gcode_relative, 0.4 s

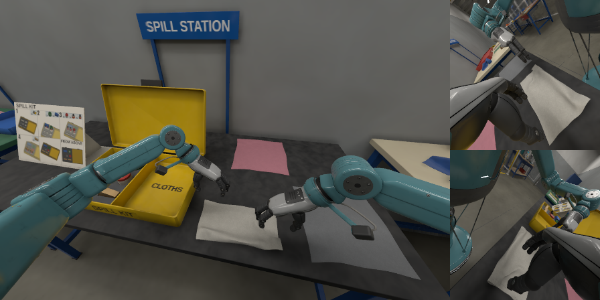R 391 -92 117, -1 0 -100, 1 100 0, 67, tips 15 6 124, 21 88 126, 4 88 126. L 479 121 109, 1 0 -100, 1 100 0, 70, tips 15 -4 124, 21 -90 126, 4 -90 126. Base. Camera 164 15 529, 79 14 -60, 17 -99 0

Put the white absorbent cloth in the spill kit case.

T1 G91 G1 X-1.5 Y41.2 Z-19.0 A0.0 B0.0 C0.0 S70.2
T2 G91 G1 X-4.1 Y-40.3 Z-16.4 A0.0 B0.0 C0.0 S70.7
